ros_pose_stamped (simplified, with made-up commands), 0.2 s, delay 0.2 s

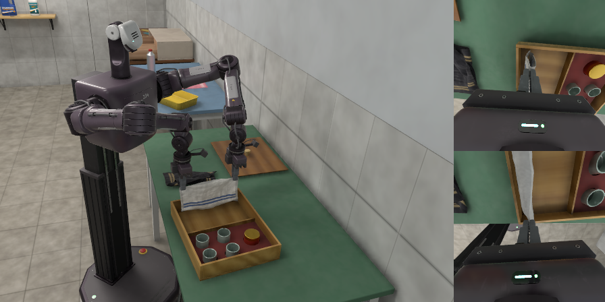R 333 4 163, 0 0 -100, 77 -64 0, 2. L 477 182 163, 0 -1 -100, 77 -64 0, 2. Base. Camera 1063 -1046 1027, -40 78 -48, 88 48 5
right_pose: {position: {x: 0.3325, y: 0.0037, z: 0.1630}, orientation: {x: -0.904, y: -0.427, z: 0.002, w: 0.000}}
right_gripper: {position: 0.0020}
left_pose: {position: {x: 0.4775, y: 0.1817, z: 0.1628}, orientation: {x: 0.904, y: 0.427, z: -0.003, w: 0.002}}
left_gripper: {position: 0.0020}
base: {forward: 0.0000, left: 0.0000, turn_left: 0.000}

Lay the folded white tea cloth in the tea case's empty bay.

right_pose: {position: {x: 0.3515, y: -0.0129, z: 0.1087}, orientation: {x: -0.905, y: -0.426, z: 0.001, w: 0.002}}
right_gripper: {position: 0.0011}
left_pose: {position: {x: 0.4960, y: 0.1653, z: 0.1080}, orientation: {x: 0.904, y: 0.427, z: 0.000, w: 0.001}}
left_gripper: {position: 0.0009}
